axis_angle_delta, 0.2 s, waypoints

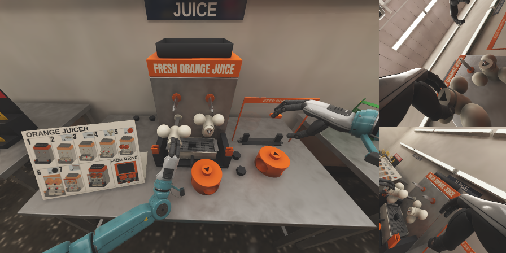R 497 -279 342, 45 37 -82, 63 52 58, 63, tips 15 8 124, 24 85 125, 6 86 125. L 523 90 201, 99 9 8, 4 32 -95, 36, tips 15 -20 124, 24 -72 125, 6 -71 125. Base. Head 3 39. Camera 165 4 594, 77 4 -63, 5 -100 0

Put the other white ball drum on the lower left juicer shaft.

right position: 0.0 0.0 0.0; gripper: 6.3; thumb: 0.0 -0.1 0.0; index: 0.0 0.1 0.0; middle: 0.0 0.0 0.0
left position: 1.1 0.0 0.1; rotation: -0.10 -0.95 -0.29 0.2; gripper: 2.2; thumb: 0.2 -2.4 -0.6; index: -0.1 1.1 -0.3; middle: 0.0 1.0 -0.4
base: 0.0 0.0 0.0
head: -0.1 0.0
